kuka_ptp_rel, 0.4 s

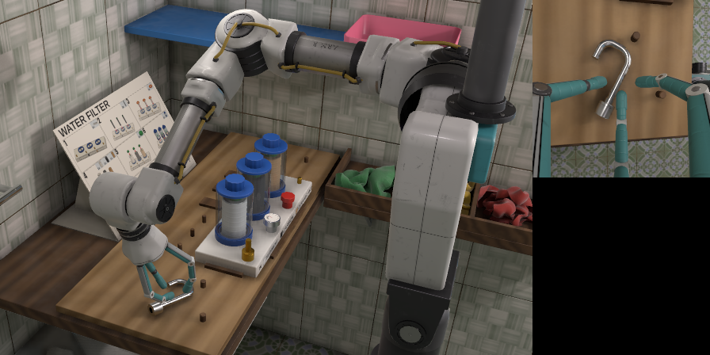R joints 93 10 -125 98 95 -76 -67, 482 -59 839, -14 -34 -93, -88 47 -4, 28, tips 0 -29 199, 25 15 200, -3 2 198. Torso joints 429. Base. Camera -25 841 1702, 29 -82 -50, -93 -36 5

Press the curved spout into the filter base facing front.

PTP_REL {A1 1.58, A2 14.29, A3 -2.30, A4 17.64, A5 -20.80, A6 13.12, A7 14.03}
